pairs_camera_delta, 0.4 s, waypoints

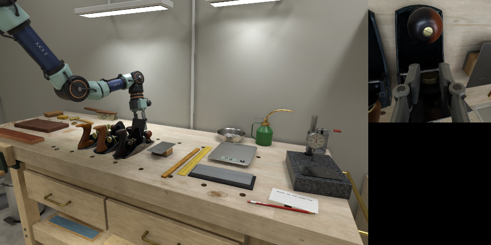R -206 23 1077, 14 99 -1, 91 -14 -38, 24. Base. Camera 391, 1 -97 -26

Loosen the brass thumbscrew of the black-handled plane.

position x=+2 y=+0 z=-2 rotation rx=+6.6 ry=+1.2 rz=+15.0 grip=-14 | base forward=+0 left=+0 turn_left=+0.0
